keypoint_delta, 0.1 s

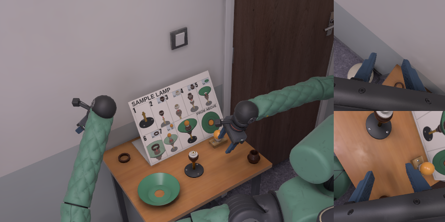R 161 1083 1162, -34 92 20, -32 -31 90, 63. L -393 934 1147, -56 71 43, 52 -10 85, 51. Camera 1220, -4 61 79, 100 7 0

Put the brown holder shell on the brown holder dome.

R535511520560506499499519465 L500500500
